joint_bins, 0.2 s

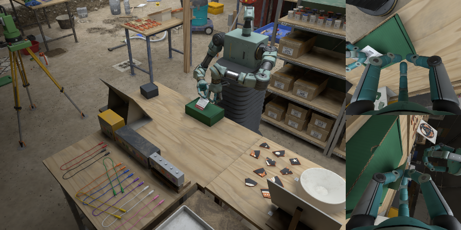R joints 8 25 -26 131 60 -60 27, 441 -21 916, 56 77 -30, 47 0 88, 0, tips 0 -9 146, 5 3 146, -6 5 146. L joints 86 27 -82 100 128 -119 24, 493 98 960, 0 -1 -100, -2 100 -1, 10, tips 0 15 143, 10 -6 142, -11 -6 142. Torso joints 363. Base. Camera 1774 1048 2030, -55 -59 -60, -71 70 -4

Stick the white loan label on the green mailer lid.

127 129 127 126 130 125 134 0 128 128 128 128 128 128 128 128 128 124 123 127 124 122 131 128 49 128 133 131 135 124 132 122 124 132 128 128 128 128
